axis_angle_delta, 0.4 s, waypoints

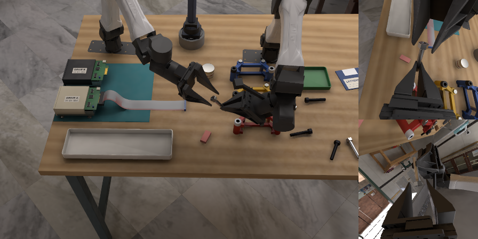R 419 105 160, 41 90 -16, -82 44 37, 38. L 420 142 127, -10 -75 -65, -99 5 9, 9. Camera 1144 126 1007, -60 -10 -80, -12 99 -3

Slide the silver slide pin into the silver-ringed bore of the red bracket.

right rotation: -0.63 0.77 -0.09 0.1; gripper: 0.6
left position: 0.0 0.0 0.0; rotation: 0.81 0.55 0.21 0.1; gripper: 0.0
